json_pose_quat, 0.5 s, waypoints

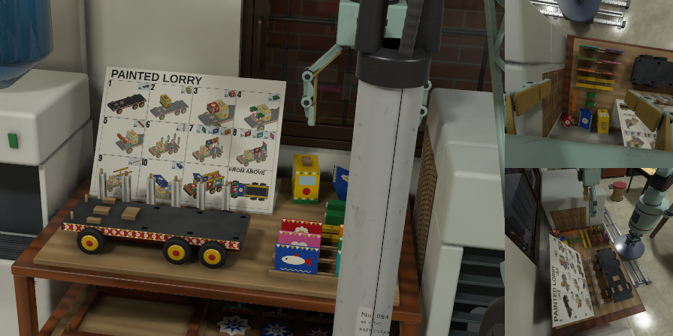R 729 213 279, 0 -1 -100, 0 100 -1, 176. Camera -606 243 756, 91 12 -40, 15 -99 4
{"arm": {"position": [0.729, 0.213, 0.279], "rotation": [0.002, 0.000, -1.000, 0.005], "gripper": 0.176}}

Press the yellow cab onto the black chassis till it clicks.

{"arm": {"position": [0.729, 0.213, 0.265], "rotation": [0.000, 0.000, -1.000, 0.000]}}
